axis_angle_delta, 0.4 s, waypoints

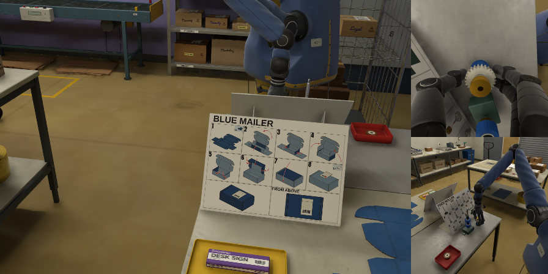R 415 -584 799, -1 0 -100, -41 91 1, 51, tips 0 -37 177, 15 36 178, -15 36 178. Base. Camera 1492 -1711 1529, -72 52 -47, 57 82 2

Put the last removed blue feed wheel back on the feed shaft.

position: -0.1 0.1 -1.4; rotation: -0.58 -0.81 0.06 0.4; gripper: 2.7; thumb: 0.0 1.3 -0.3; index: 0.0 -1.1 -0.2; middle: 0.0 -1.0 -0.1
base: 0.0 0.0 0.0
